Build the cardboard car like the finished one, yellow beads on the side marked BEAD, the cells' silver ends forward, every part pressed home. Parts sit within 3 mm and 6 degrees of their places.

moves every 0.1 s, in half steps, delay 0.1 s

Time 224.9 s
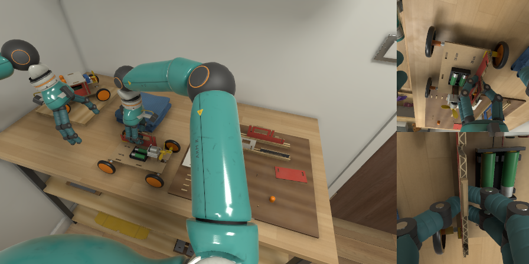C545 R448639377498600493474493404000t500492644i512507646m488506646e506556337 L411616372534594496510500599120t500569645i512432646m488432646e338570323

R500520500
R500526500
R500534500
R501542499t500526484m500478488
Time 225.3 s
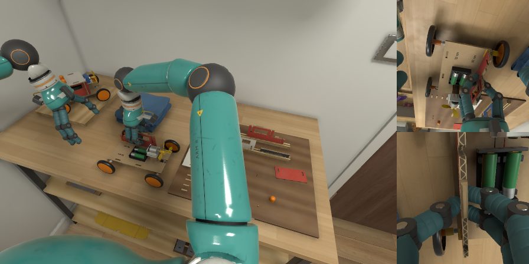C545 R448640377498600494474493404000t500492644i512507646m488506646e506557338 L411616372534594496510500599120t500569645i512432646m488432646e338570323

R504548498
R506550497
hold
hold
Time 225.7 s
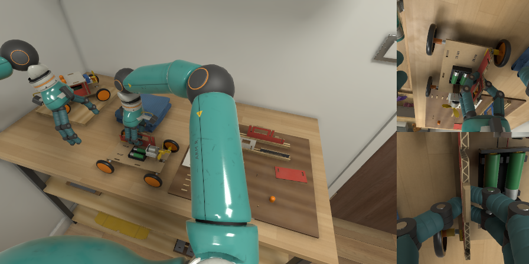C545 R447641377497600495474494404000t500494642i512508646m488508646e505558338 L411616372534594497510500599120t500569645i512432646m488432646e338570323

hold
hold
hold
hold
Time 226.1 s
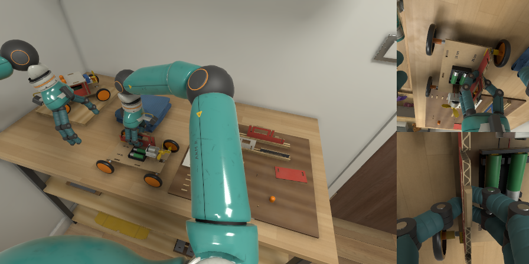C545 R447642377497600494474493404000t500494642i512508646m488508646e505558338 L411616372534594496510500599120t500569645i512432646m488432646e338570323

R507518495
R507504495t500518491i500483493m500482492
R503502497t500507497i500494498m500494498
R500504497500500500500t500500499i500500499m500501500
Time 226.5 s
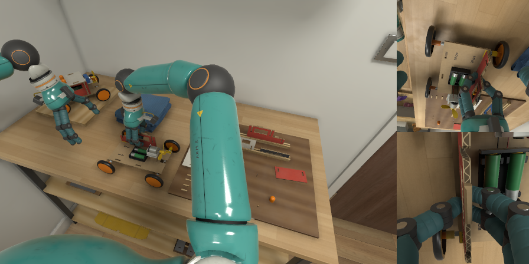C545 R448641377498600493474493404000t500493643i512508647m488508647e506558338 L411617372534594496510500599120t500569645i512432646m488432646e338570323

Rt500498499i500502499m500502499
Rt500498499i500503499m500503499
Rt500497500i500504500m500504500
R500502500
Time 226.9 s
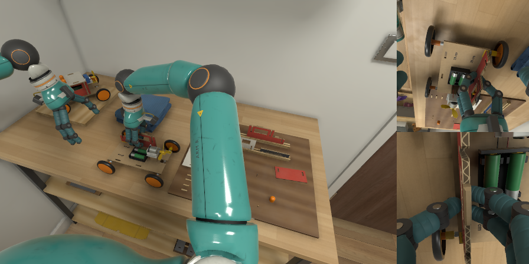C545 R448642377498600493474493404004t500490643i512511646m488511646e506558338 L411616372534594496510500599120t500569645i512432646m488432646e338570323

Rt500498500
Rt500501500i500502500m500502500
Rt500501500m500502500
R500494500m500502500
R500464500m500502500
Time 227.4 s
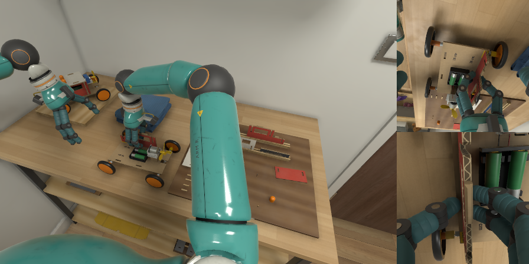C545 R448642377498600493474493404008t500489643i512514646m488513646e506558338 L411616372534594496510500599120t500569645i512432646m488432646e338570323

R500430500t500495501i500504500m500507500
R501414501500498500500t500485502i500513500m500514500
R509418503501492501500t500480502i500516500m500516500
R530444509504472498500
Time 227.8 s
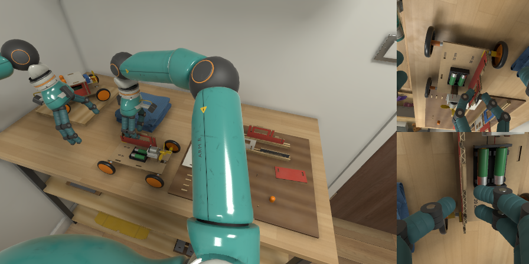C545 R449627377498600494475493403025t500480644i512522646m488523646e507553336 L411616372534594496510500599120t500569645i512432646m488432646e338570323

R550472517507454498500t500491500i500507500
R562490522508444497500t500496500m500503500e545494493
R564496522510444498500e548494493
R563498520510444498500
